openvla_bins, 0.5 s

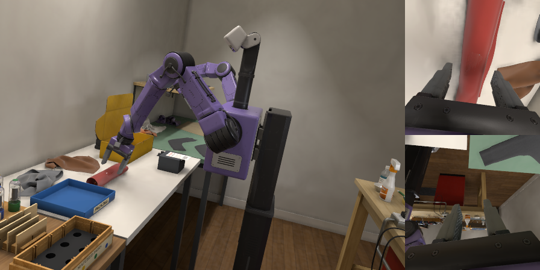R -64 -170 1888, 51 86 8, -2 -8 100, 40. L -382 131 1360, -45 85 27, -85 -50 14, 71. Base. Camera 554, 17 -96 -22

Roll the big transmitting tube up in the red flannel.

128 128 128 128 128 128 108 116 151 136 128 128 128 192 128 128 128
